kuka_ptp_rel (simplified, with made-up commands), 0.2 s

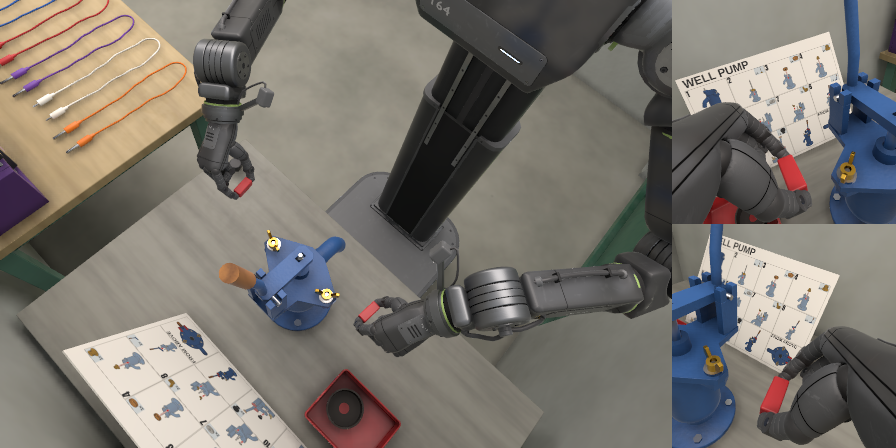R joints -7 38 -13 117 48 -53 26, 424 -170 263, -6 49 -87, 99 13 0, 18, tips 13 17 104, 13 58 106, 5 38 52, -9 35 47, -18 35 43. L joints 5 44 -27 119 41 -52 45, 442 137 287, -4 -50 -87, -100 9 0, 19, tips 13 -16 104, 12 -57 105, 5 -38 53, -8 -36 47, -18 -35 43. Torso joints 902. Base. Camera 616 144 962, -34 -20 -92, -68 73 9

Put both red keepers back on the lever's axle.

R: PTP_REL {A1 5.68, A2 -4.30, A3 -2.24, A4 1.57, A5 -6.93, A6 -6.89, A7 7.27}
R: GRIP(2.9)
L: PTP_REL {A1 4.92, A2 -4.92, A3 -1.92, A4 -1.53, A5 -3.62, A6 -5.11, A7 2.84}
L: GRIP(4.0)
